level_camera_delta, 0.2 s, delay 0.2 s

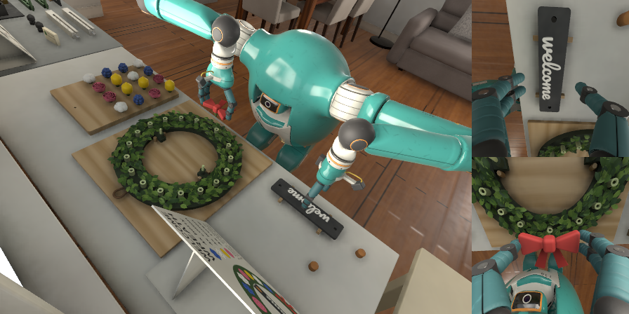R 22 506 661, 1 100 0, -73 1 68, 87, tips 0 -54 145, 12 50 146, -12 50 147. L 320 569 407, 1 100 0, -68 1 -73, 80, tips 0 49 146, 12 -48 147, -12 -48 147. Base. Camera 1413, 12 74 67, 99 -16 0

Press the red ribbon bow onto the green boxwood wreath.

R505513505500499501485t500536496i500470497m500471497 L500500500500500500501t500500500i500500500m500500500 B500500500
